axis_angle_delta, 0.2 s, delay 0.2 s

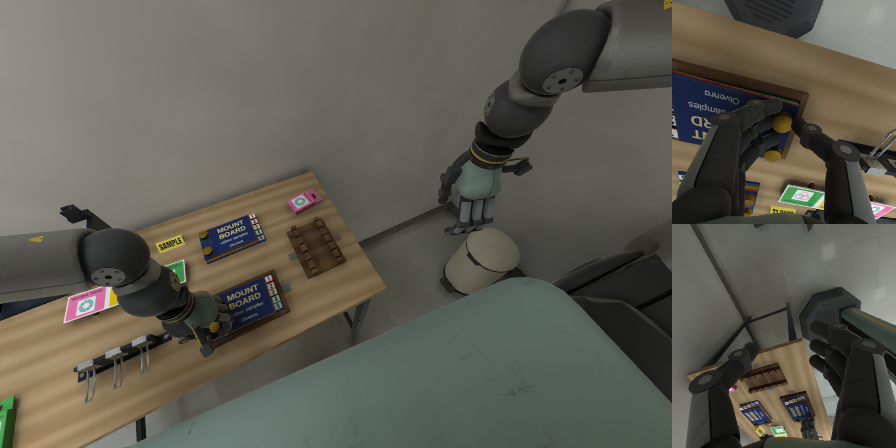R 333 -376 229, 0 0 -100, -98 18 0, 60, tips 0 -39 145, 23 38 146, 0 38 146, -23 38 146. L 352 181 50, 0 0 -100, -26 97 0, 20, tips 0 18 144, 23 -11 145, 0 -20 146, -23 -11 145. Base. Head -22 55. Camera 120 -27 655, 53 -21 -82, -37 -93 0

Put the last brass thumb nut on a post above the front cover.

right position: 0.0 0.0 0.0; gripper: 6.0; thumb: 0.0 0.0 0.0; index: 0.0 0.0 0.0; middle: 0.0 0.0 0.0; ring: 0.0 0.1 0.0
left position: 0.1 0.1 -0.1; rotation: 0.00 0.00 -1.00 55.3; gripper: 0.5; thumb: 0.0 -0.7 -0.3; index: 0.0 0.1 0.0; middle: 0.0 1.0 -0.3; ring: 0.0 0.0 0.0
base: 0.0 0.0 0.0
